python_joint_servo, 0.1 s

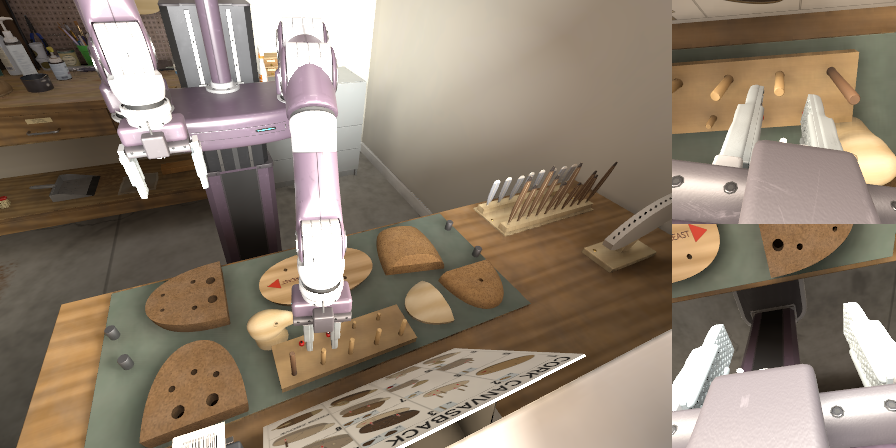R joints -11 4 18 129 0 29 11, 322 -138 312, 0 0 -100, 0 -100 0, 94. L joints -14 74 8 53 0 38 -1, 609 55 114, 13 -3 -99, -25 -97 0, 34. Torso joints 862. Base. Camera 879 -44 644, -69 30 -65, 36 93 4
right.servo_j([-0.194, 0.074, 0.322, 2.247, -0.001, 0.499, 0.195])
right.gripper.move(0.094)
left.servo_j([-0.239, 1.284, 0.135, 0.922, -0.001, 0.663, -0.015])
left.gripper.move(0.034)
torso.move(0.862)
base.move(0.000, 0.000, 0.000)

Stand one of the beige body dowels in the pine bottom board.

right.servo_j([-0.195, 0.075, 0.321, 2.246, 0.000, 0.499, 0.195])
left.servo_j([-0.236, 1.316, 0.128, 0.895, 0.002, 0.666, -0.029])
